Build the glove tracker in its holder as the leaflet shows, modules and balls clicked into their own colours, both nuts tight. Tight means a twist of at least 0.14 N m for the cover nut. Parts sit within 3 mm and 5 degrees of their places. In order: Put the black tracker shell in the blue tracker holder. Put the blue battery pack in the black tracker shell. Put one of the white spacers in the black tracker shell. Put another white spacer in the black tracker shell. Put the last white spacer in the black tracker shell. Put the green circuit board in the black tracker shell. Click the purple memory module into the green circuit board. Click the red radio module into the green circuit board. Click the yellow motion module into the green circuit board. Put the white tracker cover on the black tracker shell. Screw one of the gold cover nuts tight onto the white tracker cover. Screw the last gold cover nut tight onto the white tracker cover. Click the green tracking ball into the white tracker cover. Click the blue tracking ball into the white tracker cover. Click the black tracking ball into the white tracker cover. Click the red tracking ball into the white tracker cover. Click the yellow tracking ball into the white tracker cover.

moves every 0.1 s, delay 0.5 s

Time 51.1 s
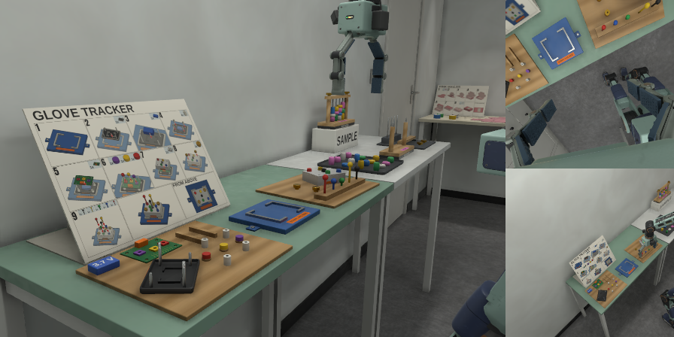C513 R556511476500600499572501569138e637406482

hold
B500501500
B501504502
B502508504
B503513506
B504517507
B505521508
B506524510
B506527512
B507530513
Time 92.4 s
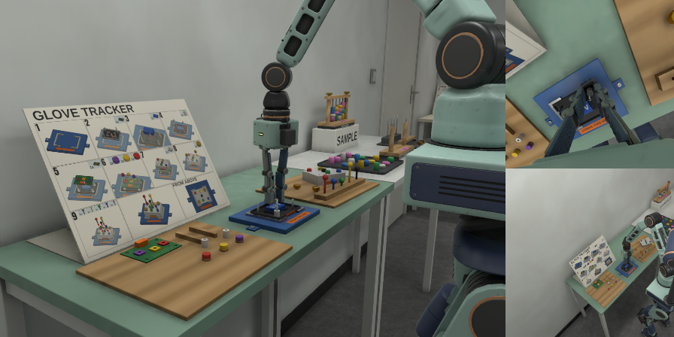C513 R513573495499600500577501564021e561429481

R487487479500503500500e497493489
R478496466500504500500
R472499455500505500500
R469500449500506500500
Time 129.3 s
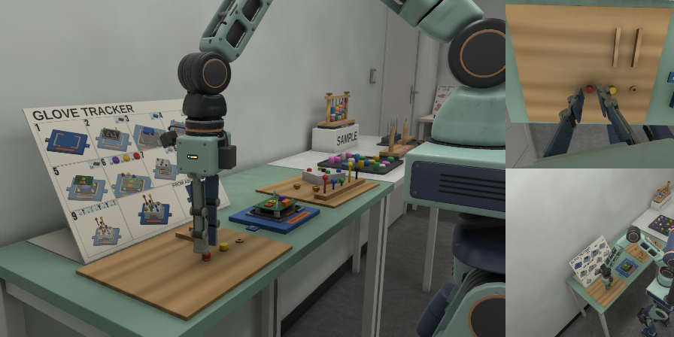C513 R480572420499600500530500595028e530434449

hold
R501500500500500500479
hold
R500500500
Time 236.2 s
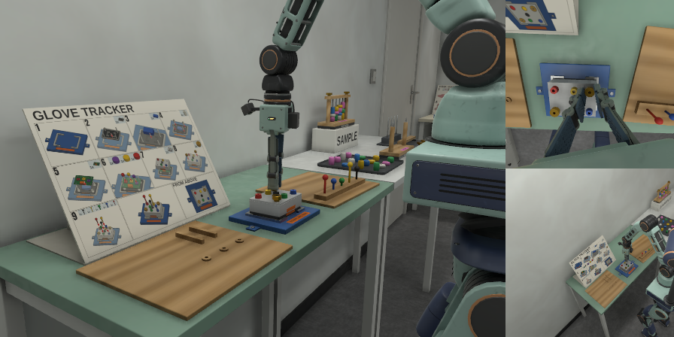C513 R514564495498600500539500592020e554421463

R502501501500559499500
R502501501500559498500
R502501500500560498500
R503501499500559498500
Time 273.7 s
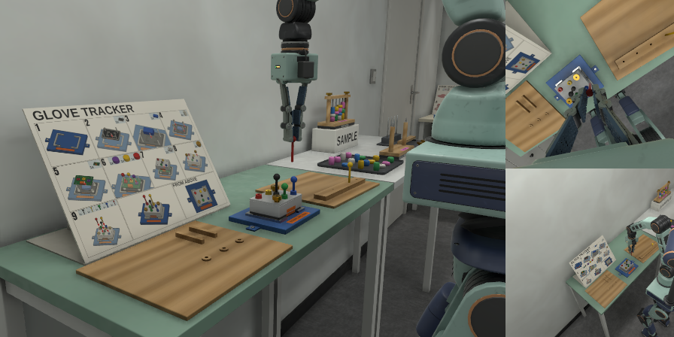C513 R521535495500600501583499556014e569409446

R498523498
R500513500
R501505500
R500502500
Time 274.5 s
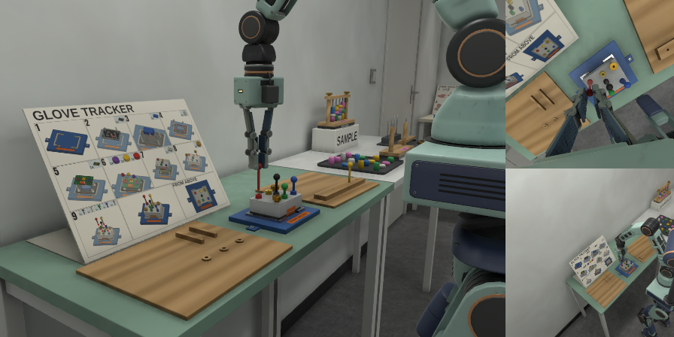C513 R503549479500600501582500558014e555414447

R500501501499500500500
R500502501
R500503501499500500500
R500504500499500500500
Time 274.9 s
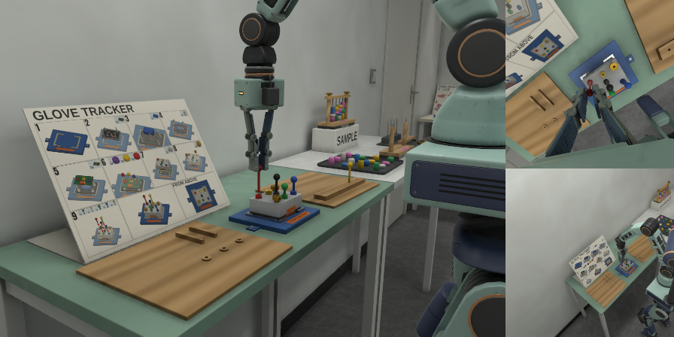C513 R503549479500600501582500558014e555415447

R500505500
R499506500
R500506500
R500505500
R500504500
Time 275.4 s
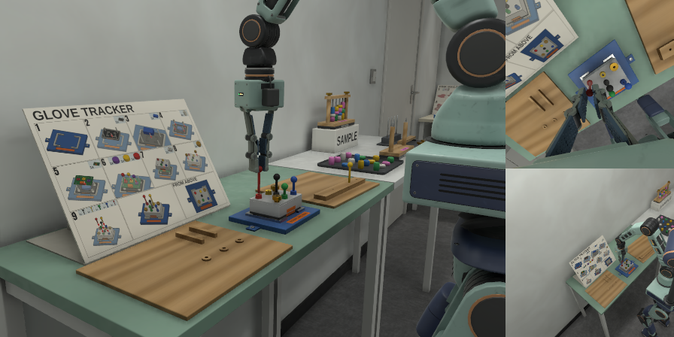C513 R503550480500600500582500558014e554415448

hold
hold
R500500500
hold
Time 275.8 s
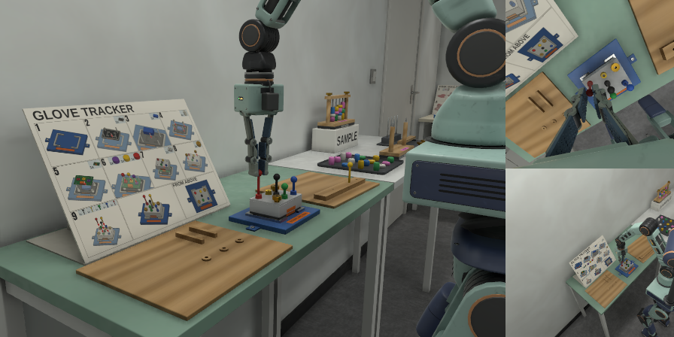C513 R503553480500600499582501558014e553416449

hold
hold
R500500500500500500514
R500500500500500500509
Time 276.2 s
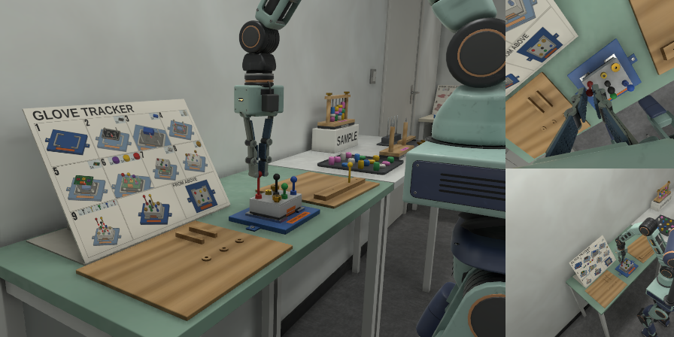C513 R503553480500600499582501558014e553416449

hold
hold
R500499500
R500495500
R501489501
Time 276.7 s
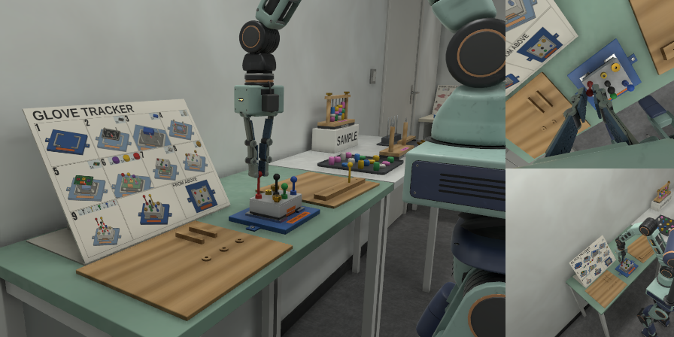C513 R503553480500600499582501558019e553416449

R504483504
R510483510500500500505
R520490519
R528498528
R536500536
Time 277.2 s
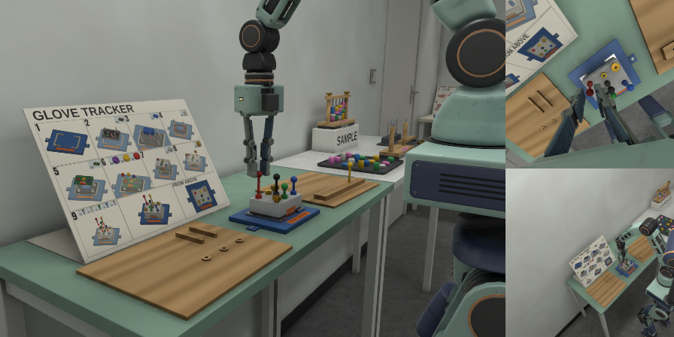C513 R503552480500600499582501558023e553416449

R540500539
R542500541501499500500
R541500541
R541500541
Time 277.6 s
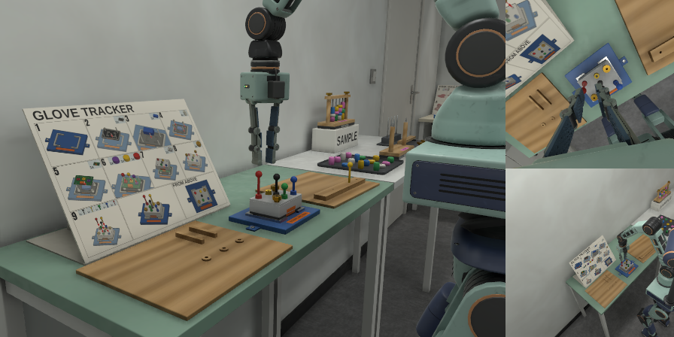C513 R508546484499600500582501558028e559413448

R540500540
R541501540
R541501540
R541500541
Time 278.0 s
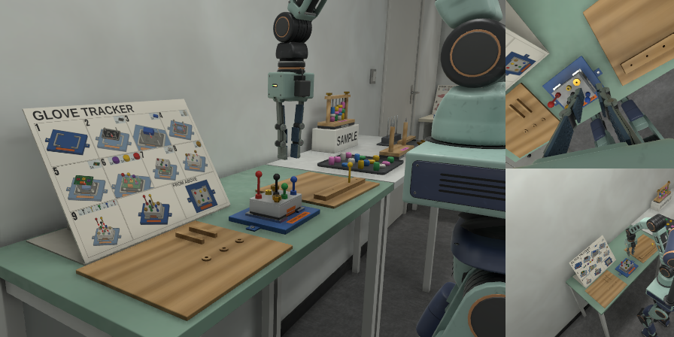C513 R524546501499600500581501558028e565412455

R540501540501499500500
R540505540
R538511538
R532519533
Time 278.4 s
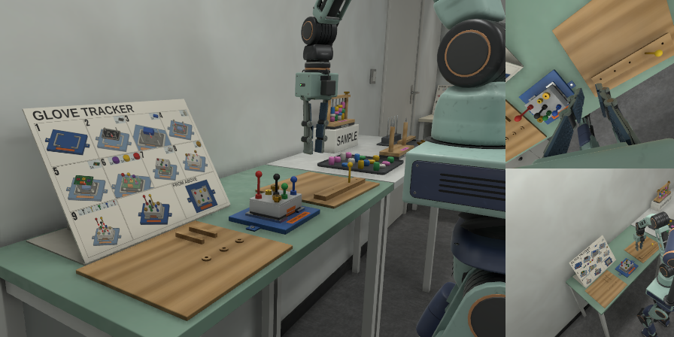C513 R542546519499600500581501559028e570414463

R524522524
R514517514
R506510506
hold
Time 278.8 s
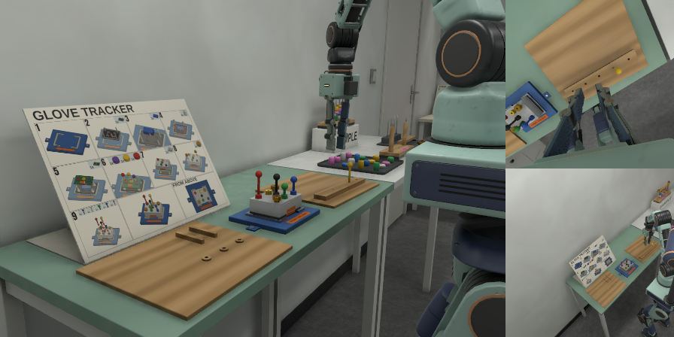C513 R560547537499600500580501559028e575418473

R500502500
hold
R500500500
hold
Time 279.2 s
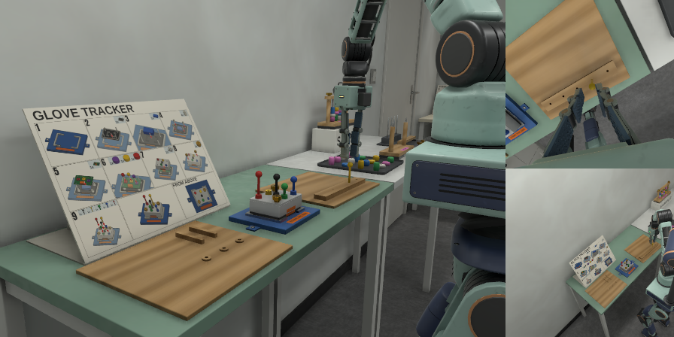C513 R571555548499600500580501559028e578424484

hold
R500502500
R501505501501500500500
R501510501
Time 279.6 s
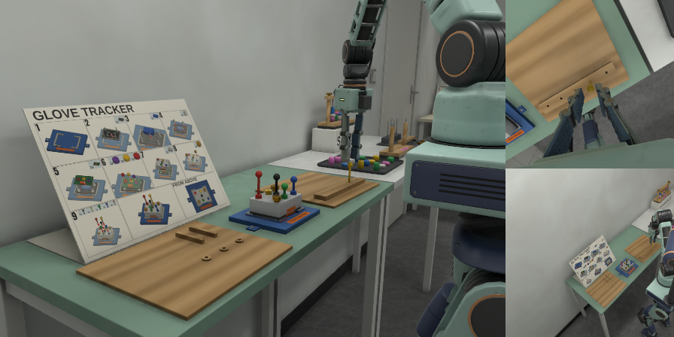C513 R571556548499600501580500559028e578425484

R500512500
R500510499
R500506500
R500503500
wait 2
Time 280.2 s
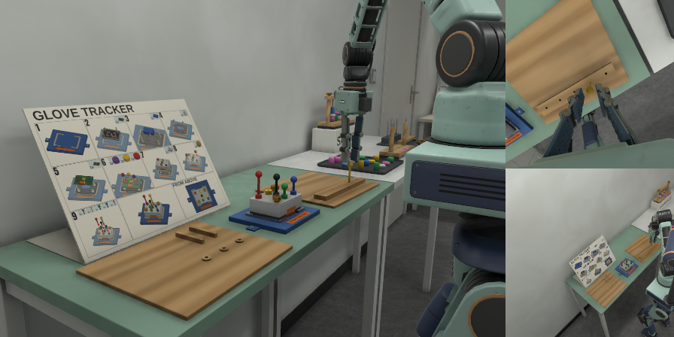C513 R571558549499600502580499559028e578426485

R500500500500500500479
hold
hold
hold
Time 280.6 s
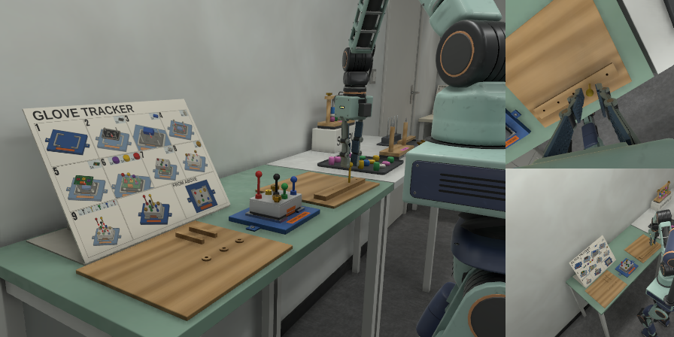C513 R571562549500600502580499559028e578427487

hold
hold
hold
hold
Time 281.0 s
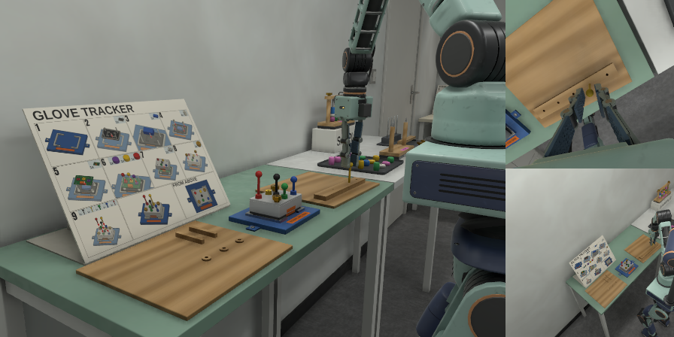C513 R571562548500600502580500559019e578427487

R500495500
R499489499
R497477496
R492466492
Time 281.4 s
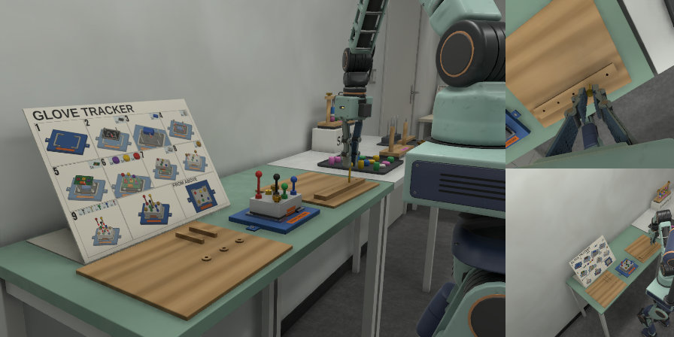C513 R571562548500600501580500559013e578427487

R483458483
R473458474
R465462466499501499500
R460468462
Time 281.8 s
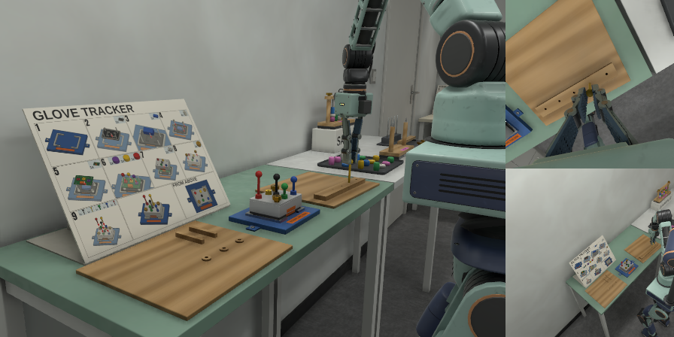C513 R571558548499600502581500559013e578426486

R458480460
R458492459
R458499460
R458500460499501500500
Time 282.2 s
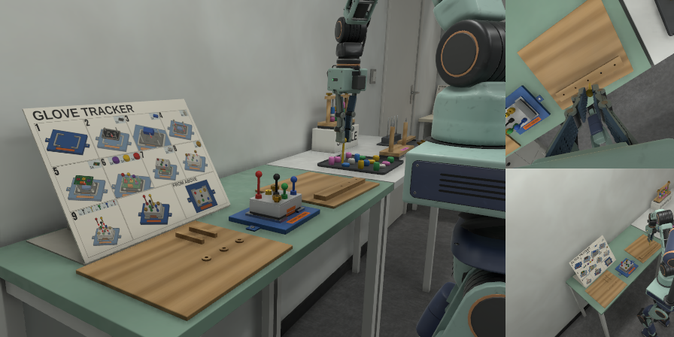C513 R562541539499600502581499559013e577417472

R458500460
R457500460
R458500460
R460500461499501501500
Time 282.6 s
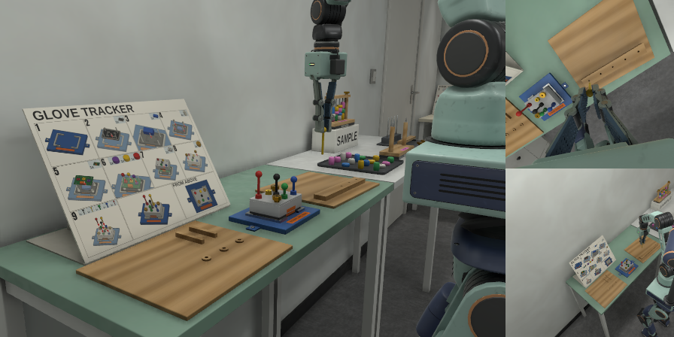C513 R544533522500600502581499559013e575410458

R463500465
R469502471
R480509481
R489518490
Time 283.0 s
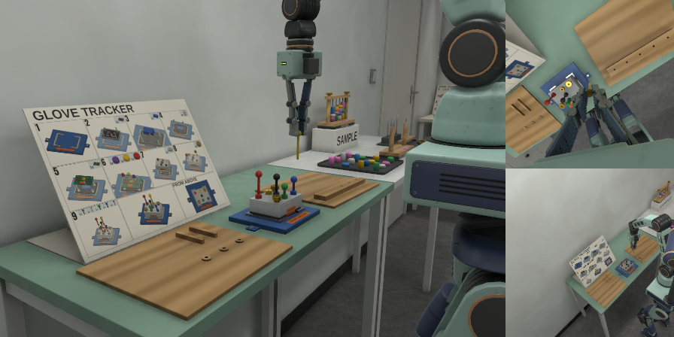C513 R526533504500600501582499558013e572409451

R496526496
R499529499
R500522500
R500512501
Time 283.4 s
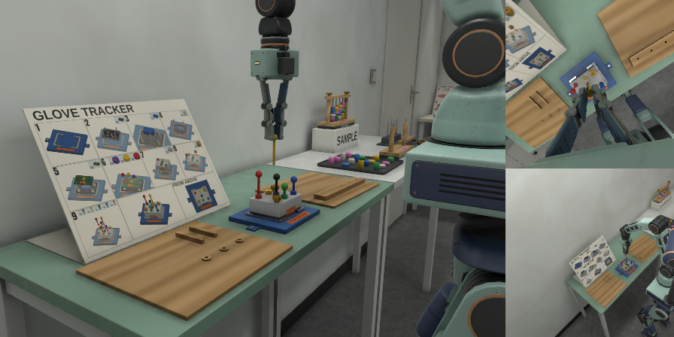C513 R511534489500600501582499557013e567409447

R501505501
R501502500
hold
hold
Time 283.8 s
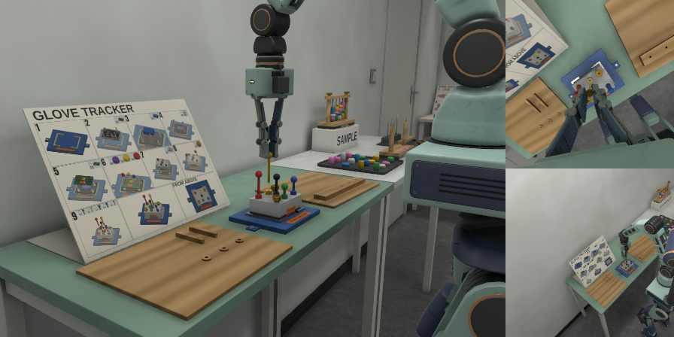C513 R509545487500600500582500557013e561412450

R499501500501500500500
R499502501501500499500
R499504501501500499500
R499505500
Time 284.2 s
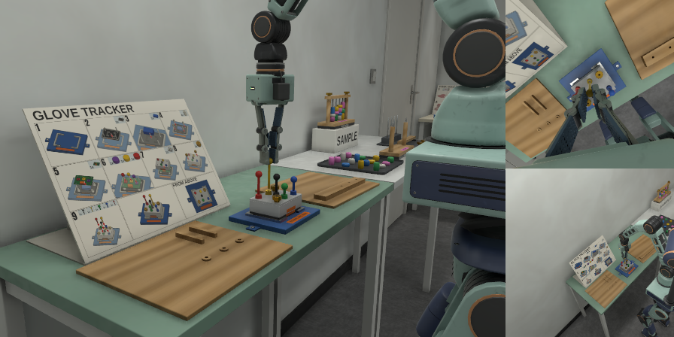C513 R509547488500600500582500557013e559413451

R500505500
R500505500
R500505500
R500505500
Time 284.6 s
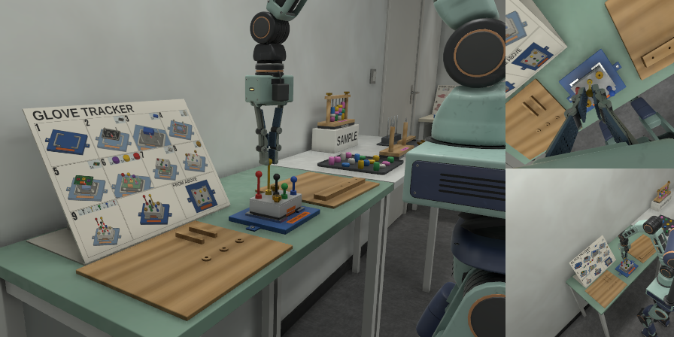C513 R509548488500600501582499557013e559414451

R500504500
hold
hold
R500500500
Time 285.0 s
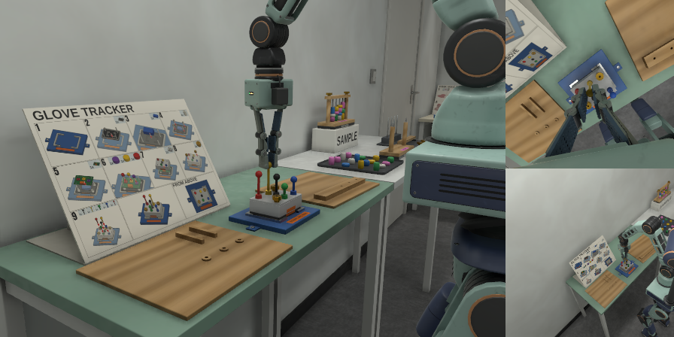C513 R509550488500600502582499557013e557415451

hold
hold
hold
R500500500500500500514
R500500500500500500510
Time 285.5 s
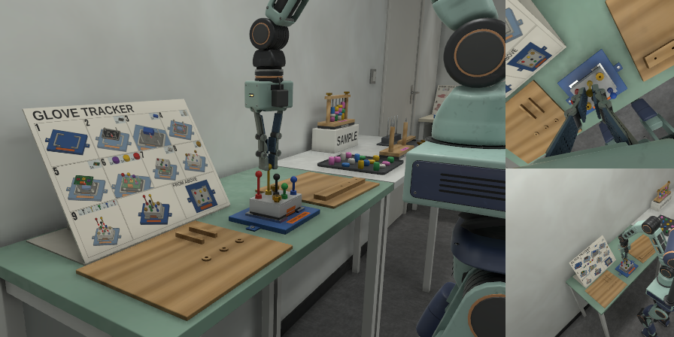C513 R509551488500600502582499557013e557415452

hold
hold
R500499500
R500495500
R501488499500500500537
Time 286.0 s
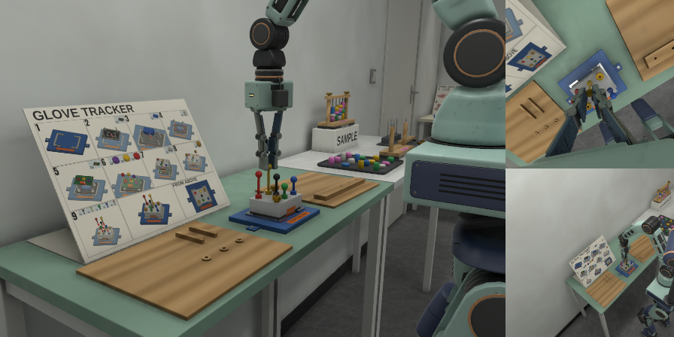C513 R509551488500600502582499557016e557415452

R504477496
R512473491
R524481484
R532492478
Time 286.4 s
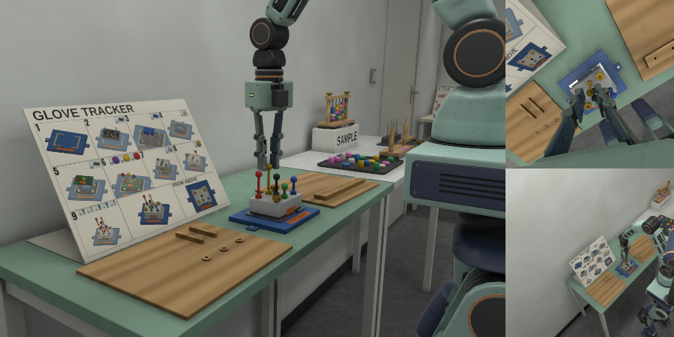C513 R509550488500600502582499557023e557415452

R534498477499500500500
R529500480
R519500487
R509500493
